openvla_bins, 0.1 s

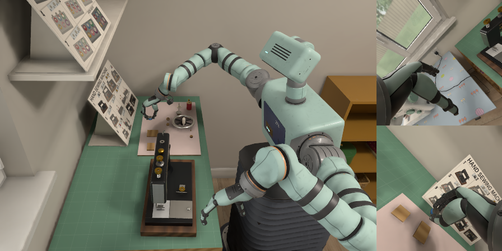R -179 -41 1416, -4 80 59, -100 -2 -4, 14, tips 13 25 104, 20 52 105, 6 52 105. L 88 224 753, -3 81 59, 98 -9 16, 81, tips 13 10 103, 18 -89 104, 3 -90 105. Base. Camera 966, 3 -81 -59

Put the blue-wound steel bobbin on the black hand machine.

133 130 111 127 125 125 0 128 128 128 128 128 128 128 128 128 128 128 128 128 128 128 255 128 128 128 128 128 128 128 128 128 128 128 128
